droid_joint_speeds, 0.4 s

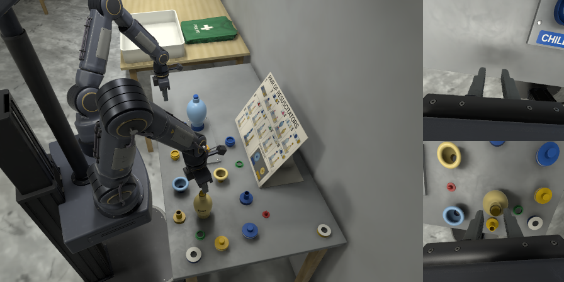R joints -4 13 -4 136 -40 30 33, 327 -223 895, 12 0 -99, 0 -100 0, 34. L joints 16 31 -13 108 -20 34 -21, 402 379 832, 0 0 -100, -18 -98 0, 27. Torso joints 508. Base. Camera 94 -796 1749, 30 63 -72, 90 -44 -1

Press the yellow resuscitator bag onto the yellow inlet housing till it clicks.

[0.02, -0.01, -0.01, 0.01, 0.00, -0.01, -0.02, 0.69, 0.00, 0.00, 0.00, 0.00, 0.00, 0.00, 0.00, 0.76, 0.000, 0.000, 0.000, 0.000]
